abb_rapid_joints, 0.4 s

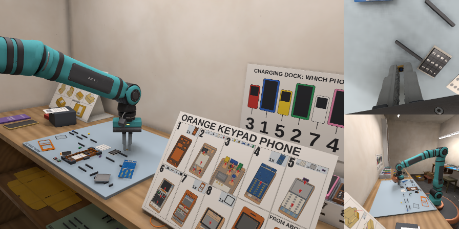R joints 1 -1 114 0 67 -48, 624 -10 39, 0 0 -100, -73 68 0, 8. Base. Camera -113 -776 496, 77 57 -28, 61 -79 5
MoveAbsJ [1.0,-0.8,113.6,-0.1,67.0,-47.8], vmax, fine, tool0;
g_MoveTo 8.4;
Set_base [0.0,0.0,0.0];

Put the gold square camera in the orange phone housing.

MoveAbsJ [-5.7,-6.9,117.1,-0.1,69.6,-10.8], vmax, fine, tool0;
g_MoveTo 7.3;
Set_base [0.1,0.0,0.0];
